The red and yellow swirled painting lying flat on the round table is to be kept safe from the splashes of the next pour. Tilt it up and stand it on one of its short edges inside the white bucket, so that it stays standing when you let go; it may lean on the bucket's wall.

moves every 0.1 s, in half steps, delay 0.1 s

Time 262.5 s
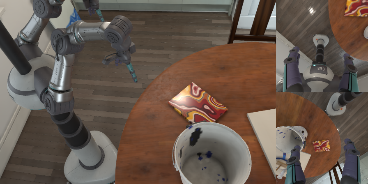C555 R476655381500600500441500581083t500450596i508549597m492549597e429636400 L443659456500600500559500419083t500550596i508451597m492451597e396644459

hold
R501500501
R506504505503494500500
R515512516506488500500
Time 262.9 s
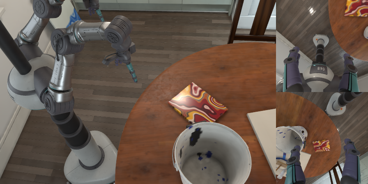C555 R476655381500600500441500581083t500450596i508549597m492549597e429636400 L443659456500600500559500419083t500550596i508451597m492451597e396644459

R524520527510480498500
R535528539514472496500
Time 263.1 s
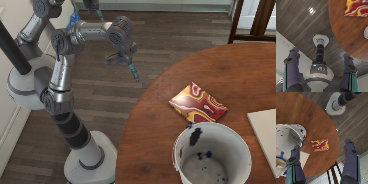C555 R478657384500600503436498577083t500450596i508549597m492549597e430637400 L443659456500600500559500419083t500550596i508451597m492451597e396644459

R542536552520466496500
R547544564527460494500
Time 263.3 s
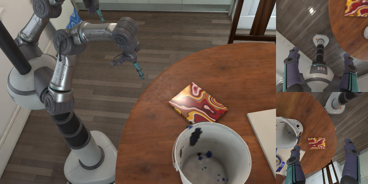C555 R481660387501600507430495571083t500450596i508549597m492549597e431637400 L443659456500600500559500419083t500550596i508451597m492451597e396644459

R548550578531456493500e531522507
R547556591538454491500e536526508
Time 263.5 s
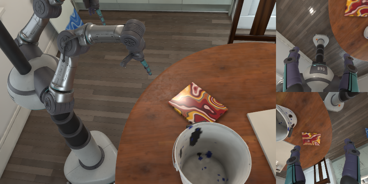C555 R486665394501599517420490559083t500450596i508549597m492549597e434638400 L443659456500600500559500419083t500550596i508451597m492451597e396644459

R545558603548452489500e537528504
R541556613556454489500e540530501
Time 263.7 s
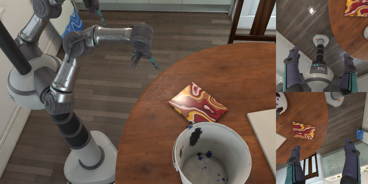C555 R491671404499595531410486542083t500450596i508549597m492549597e438641401 L443659456500600500559500419083t500550596i508451597m492451597e396644459

R536552619563458487500e541534502
R530544622572466487500e541540502
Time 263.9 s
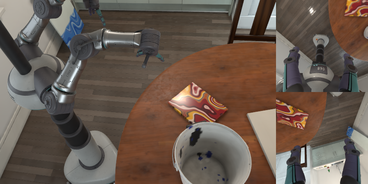C555 R496677417496587549404483522083t500450596i508549597m492549597e443645401 L443659456500600500559500419083t500550596i508451597m492451597e396644459

R526534620579476485500
R528520612584490484500
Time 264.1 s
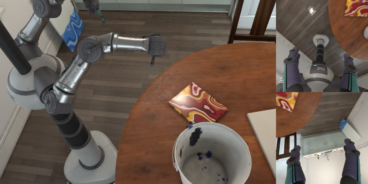C555 R499682431491571570401484503083t500450596i508549597m492549597e447649402 L443659456500600500559500419083t500550596i508451597m492451597e396644460

R535508599589504489500
R545498578590520493500
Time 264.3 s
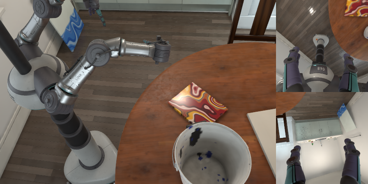C555 R502684444491546588401490494083t500450596i508549597m492549597e452654401 L443659456500600500559500419083t500550596i508451597m492451597e396644459

R558492552588538498500
R569492525584552509500
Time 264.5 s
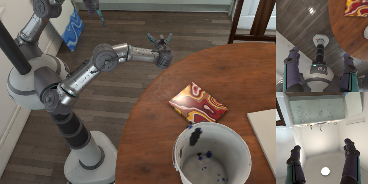C555 R507684454498514599400494498083t500450596i508549597m492549597e456661401 L443659456500600500559500419083t500550596i508451597m492451597e396644459

R571496502581556524500e526556489
R563498487577552537500e522548485
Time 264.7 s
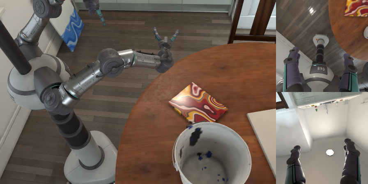C555 R515682457517482597402489515083t500450596i508549597m492549597e459667400 L443659456500600500559500419083t500550596i508451597m492451597e396644459

R554500476572546546500e516538488
R551506468569542552500e511534491
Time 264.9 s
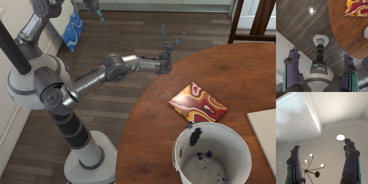C555 R523682455539459582409470528083t500450596i508549597m492549597e462673398 L444659456500600500559500419083t500550596i508451597m492451597e395644460

R550518456568540556500e512534489
R550534448565540559500e509532487
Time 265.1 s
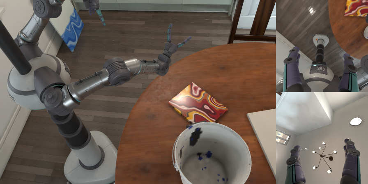C555 R529682451560450562422445531083t500450596i508549597m492549597e463677397 L443659456500600500559500419083t500550596i508451597m492451597e396644459

R545546444561540564500e509528487
R540558444559538566500e508526488
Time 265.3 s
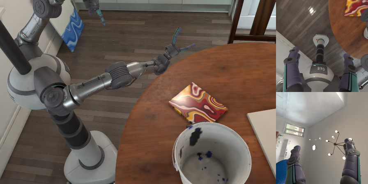C555 R536688444583456533447418522083t500450596i508549597m492549597e465682395 L443659456500600500559500419083t500550596i508451597m492451597e396644459

R533566446559534566500e505524486
R523570451559528566500e508522483
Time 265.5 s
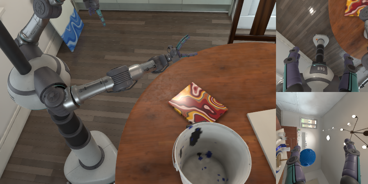C555 R540693439593469517466407512083t500450596i508549597m492549597e465683394 L443659456500600500559500419083t500550596i508451597m492451597e396644459

R513570458557524565500e506520481
R507566466554522562500e505518483
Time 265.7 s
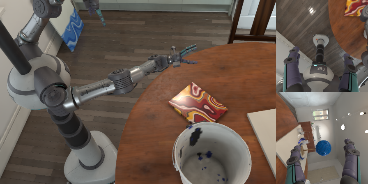C555 R543701433600491502492401493083t500450596i508549597m492549597e466686392 L443659456500600500559500419083t500550596i508451597m492451597e396644459

R500562473552518558500e503518479
R496554480554514554500e506518481
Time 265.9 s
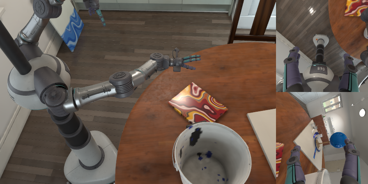C555 R544709429599516494514405472083t500450596i508549597m492549597e466688390 L443659456500600500559500419083t500550596i508451597m492451597e396644459

R494544486553510548500e506516478
R492534490550508543500e503514476
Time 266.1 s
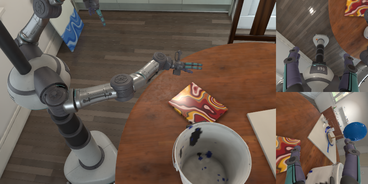C555 R543716427593537494530418452083t500450596i508549597m492549597e467690388 L443659456500600500559500419083t500550596i508451597m492451597e396644459

R493524493549508539500e503510481
R494516497546506533500e500508482
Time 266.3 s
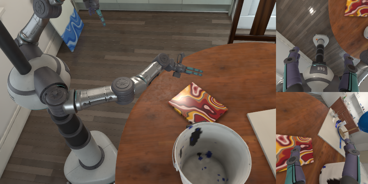C555 R542720426585553500541435437083t500450596i508549597m492549597e467691386 L443659456500600500559500419083t500550596i508451597m492451597e396644459

R496510499542506528500e499508483
R497504497538504524500e501508484
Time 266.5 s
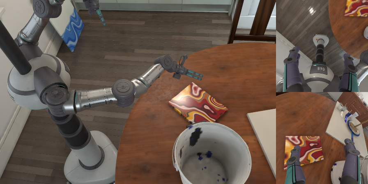C555 R541723425576564511548457423083t500450596i508549597m492549597e468693383 L443659456500600500559500419083t500550596i508451597m492451597e396644459

R497498497535504518500
R499496499530504514500
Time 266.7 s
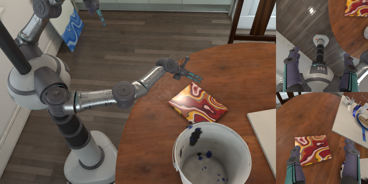C555 R541723425571568517549469419083t500450596i508549597m492549597e468693382 L443659456500600500559500419083t500550596i508451597m492451597e396644459

R500494497525502512500
R500494497519502509500
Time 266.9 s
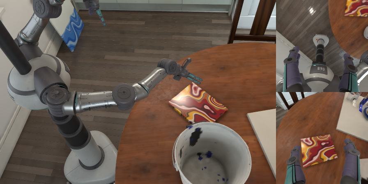C555 R541723425568569524549482415083t500450596i508549597m492549597e468693380 L443659456500600500559500419083t500550596i508451597m492451597e396644459

R500494497513502506500e498510496
R499496499509500502500
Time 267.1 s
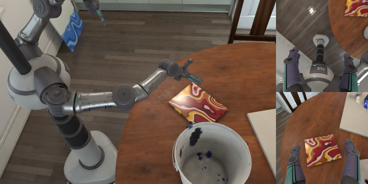C555 R541722425566570529549490413083t500450596i508549597m492549597e468693379 L443659456500600500559500419083t500550596i508451597m492451597e396644459

R500500500504500501500
hold
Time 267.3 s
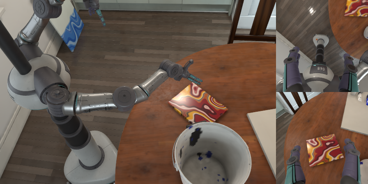C555 R541722425565569532549494413083t500450596i508549597m492549597e468695379 L443659456500600500559500419083t500550596i508451597m492451597e396644459

hold
hold
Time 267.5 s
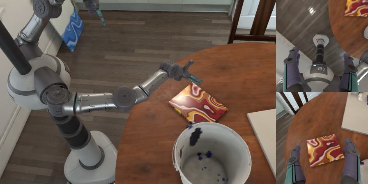C555 R541722425564569532549495413083t500450596i508549597m492549597e468695379 L443659456500600500559500419083t500550596i508451597m492451597e396644459

Rt500498499i500503499m500503499
Rt500490495i500510495m500510495
Rt500483489i500518489m500518489
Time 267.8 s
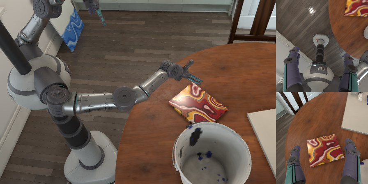C555 R541722425564569532549495413083t500449596i508551596m492551596e468695379 L443659456500600500559500419083t500550596i508451597m492451597e396644459

Rt500481485i500520485m500520485
Rt500486487i500515487m500515487
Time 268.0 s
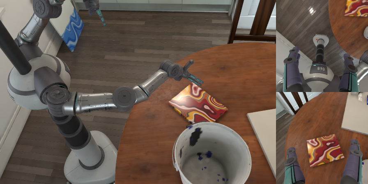C555 R541722425564569532549495413083t500438589i508562590m492562590e468695379 L443659456500600500559500419083t500550596i508451597m492451597e396644459

hold
hold
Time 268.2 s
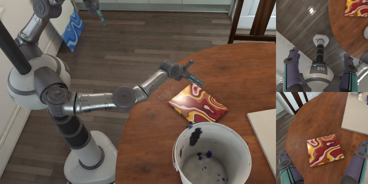C555 R541722425565569532549495413083t500429581i508572581m492572581e468695379 L443659456500600500559500419083t500550596i508451597m492451597e396644459

hold
hold
R499502499 L499502499
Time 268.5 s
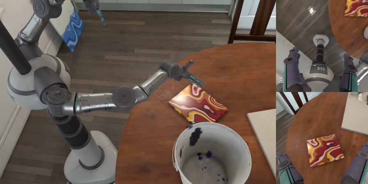C555 R541722425565569532549495413083t500428580i508573580m492573580e468695379 L443659456500600500559500419083t500550596i508451597m492451597e396644459

R499508499e501508499 L499510499e500510500
R500518500e500518500 L500520500e501522499
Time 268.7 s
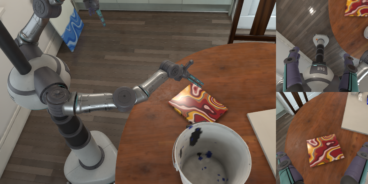C555 R541723425564569532549495413083t500428580i508573580m492573580e468695379 L443660456500600500559500419083t500550596i508451597m492451597e395645460

R500528500t500499499e500530500 L500528500e501532499
R499536501e500536500 L497536500e499536501
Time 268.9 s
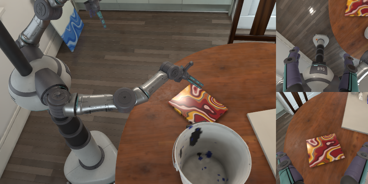C555 R541725425565569532549495413083t500428579i508573580m492573580e468697379 L444662456500600500559500419083t500550596i508451597m492451597e396646460

R500544500e500542500 L497544500e496540504
R500552500e499546501 L499552499e493538510
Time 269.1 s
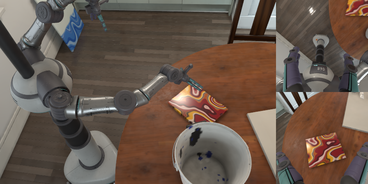C555 R541731425565569532549495413083t500427579i508573580m492573580e468703379 L443668456500600500559500419083t500550596i508451597m492451597e395652460

R500550500e499546501 L500550500e493538510
R500542500e500542500 L499542501e497540503
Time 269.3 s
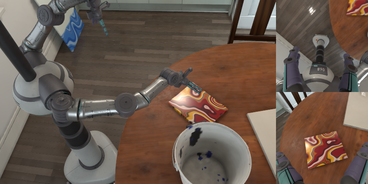C555 R541736425564569532549495413083t500427579i508573580m492573580e468706379 L443673456500600500559500419083t500550596i508451597m492451597e395655461

R499538499e500540500 L500538500e501542499
R499536499e501538499 L499536499e501540499
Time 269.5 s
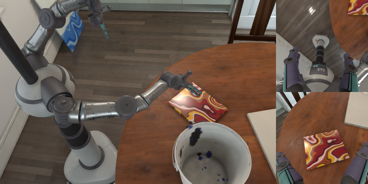C555 R541740425565569532549495413083t500427579i508573580m492573580e468711379 L443677456500600500559500419083t500550596i508451597m492451597e394659461

R500538500e500540500 L499538499e500540500
R499540501e500542500 L500542500e499540501
